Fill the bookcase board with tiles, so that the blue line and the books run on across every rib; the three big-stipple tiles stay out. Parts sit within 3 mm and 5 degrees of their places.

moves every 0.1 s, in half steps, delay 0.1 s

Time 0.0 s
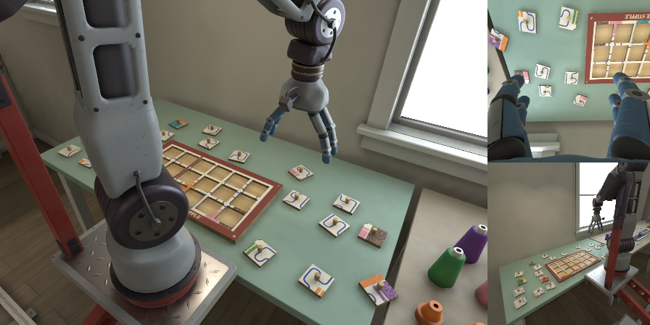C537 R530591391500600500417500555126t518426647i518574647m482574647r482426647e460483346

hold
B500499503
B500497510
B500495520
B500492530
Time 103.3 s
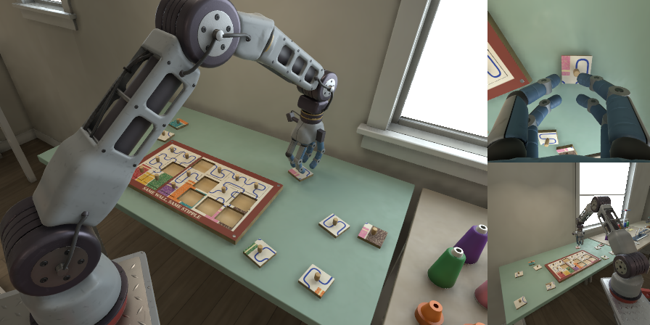C537 R546637435499600500582501557024t518480647i518520647m482519647r482480647e481530381

R508510506
R504506502
hold
hold
R499514499t500502500i500497500m500498500r500502500
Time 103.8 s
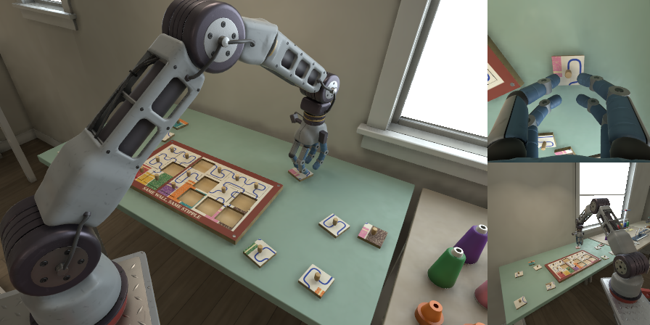C537 R548638436500600500584500555024t518480647i518520647m482519647r482480647e483533383

R499526499t500505500i500494500m500495500r500505500
R499528499
R500520500t500505500i500494500m500495500r500505500
Rt500505500i500494500m500495500r500505500
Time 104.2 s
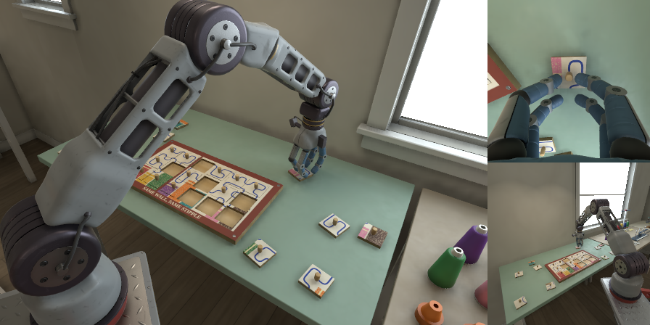C537 R548642435500600500584500555016t518484647i518516647m482516647r482484647e483534383

Rt500505500i500494500m500495500r500505500
Rt500505500i500494500m500495500r500505500
R500500500t500500499i500499499m500495500r500505500
Rm500495500r500505500
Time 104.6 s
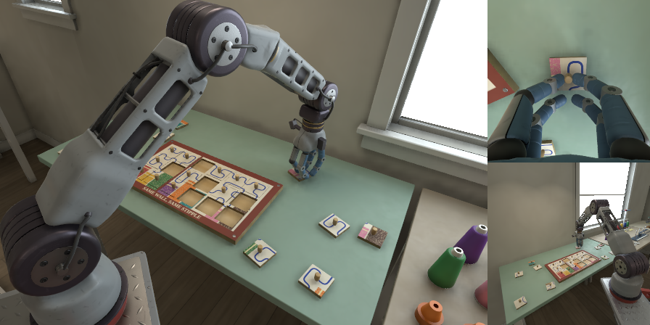C537 R548644436500600500584500555009t518488647i518512648m482511647r482489647e484535384

Rm500495500r500505500
Rt500506498i500492497m500496498r500504498
Rt500511496i500485494m500490494r500510494
Rt500510497i500486495
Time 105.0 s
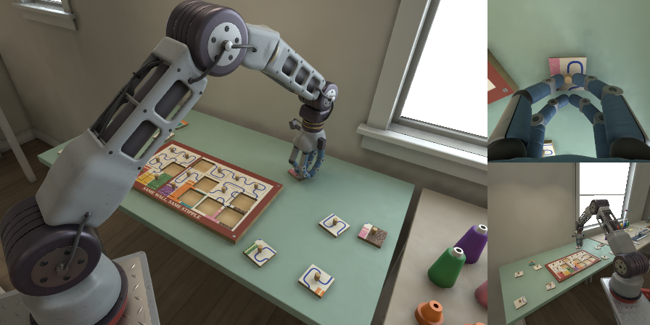C537 R548644436500600500584500555009t518487646i518512647m482507647r482493647e484535384

Ri500486495
hold
Rt500509496i500485494m500491496r500509496
R500498500t500510496m500490496
R500486500r500510496
R499470499i500484493m500489495r500510495
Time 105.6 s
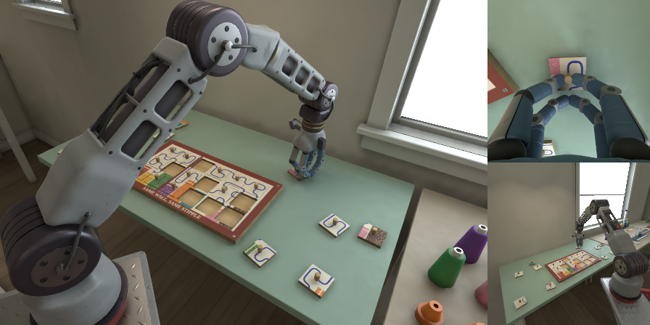C537 R548644436500600500584500555007t518488647i518511647m482506645r482494645e484535384

R493456496500494500500t500511496r500511495
R483452491499484501500
R465458483499468501500t500511495m500489494
R447472473496454501500i500483492m500488494r500512494
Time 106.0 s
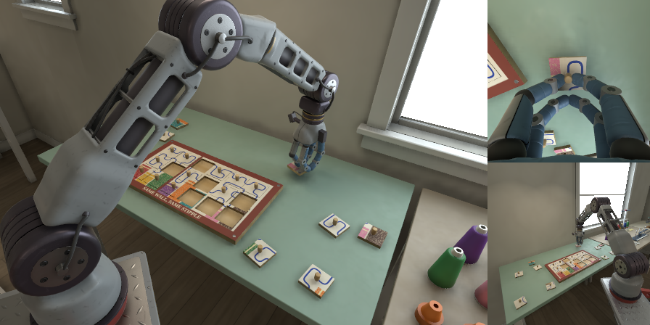C537 R547636435500600500581500559006t518489647i518511647m482506645r482494645e481531381

R428484463496438501500t501512495i500482492
R415494459494426500500m500488494r500513494
R405498454496416498500t500513494i500481491m500487493r500514493
R400500454496414498500t500514493i500479490m500485492r500516492
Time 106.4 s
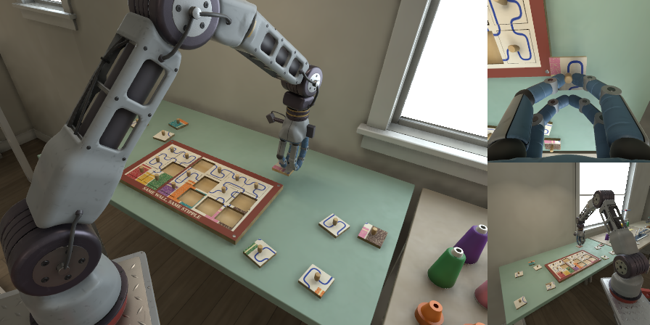C537 R533632428501600497550502586006t519489647i518511647m482505645r482494645e471520376

R396498452496412498500t500515493i500478489m500484491
R393500455494412497500
R391498451496412496500m500484492
R390498452497414497500
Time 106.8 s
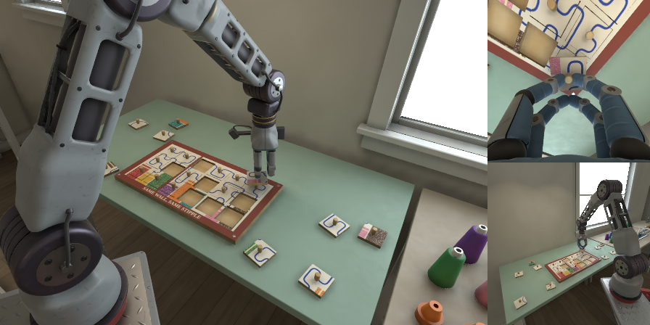C537 R512632418506600496490504599006t518489647i518511647m482505645r482494645e457510369

R391498454497416497500
R397502457499422496500
R415504461500434497500
R433506469499450499500
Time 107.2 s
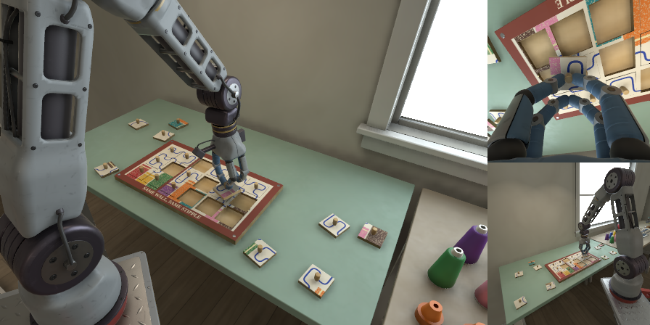C537 R490632408511599500436507577006t518489647i518511647m482505645r482494645e441502358

R457512480500468500500
R475516491500482500500
R492514497500492500500
R496506498
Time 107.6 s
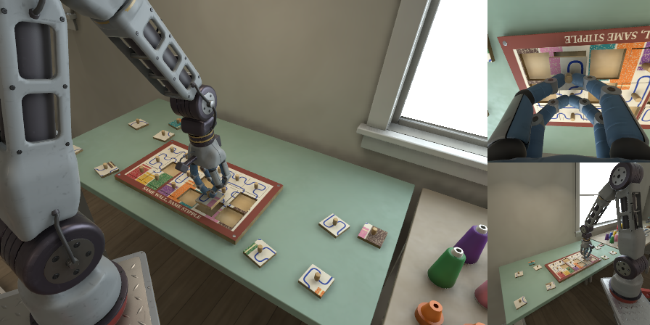C537 R480634404512599503419508557006t518489647i518511647m482505645r482494645e436500353

hold
hold
hold
hold
R501510501500498500500
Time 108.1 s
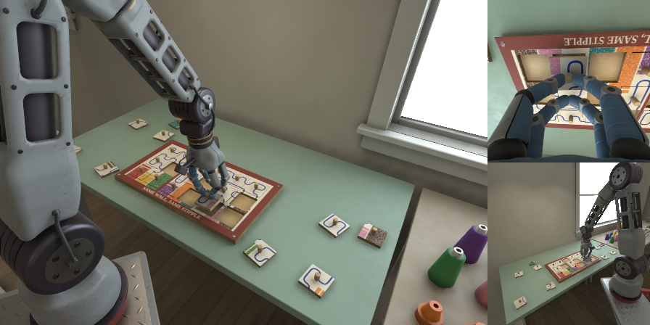C537 R480635403512599503418508556006t518489647i518511647m482505645r482494645e436500354

R501520501499496501500
R501524501
R501518501
R497510500
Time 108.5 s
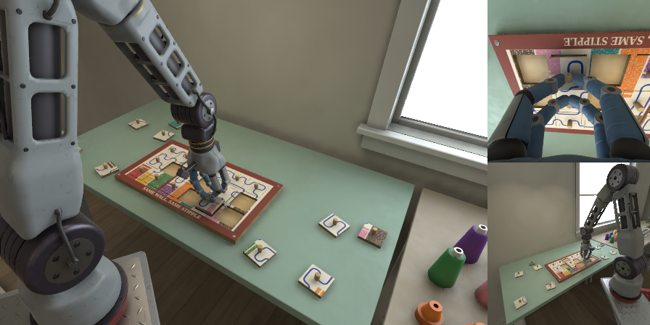C537 R480639404511599502417508555006t518489647i518511647m482505645r482494645e438501356

R497506500
R500508500500500508500i501478490
R504512502498500515500i501478490
R507512502497500517500i501478490
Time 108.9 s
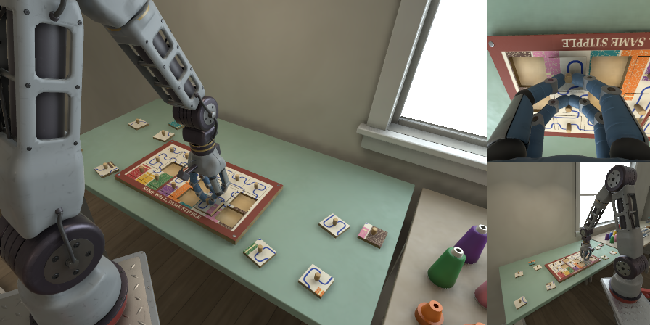C537 R480640404508600502417505555006t518489647i518511647m482505645r482494645e440501358

R506508500497500514500i501478489
R504504502i501478489
R503502500500500503500i502478489
Ri502478489
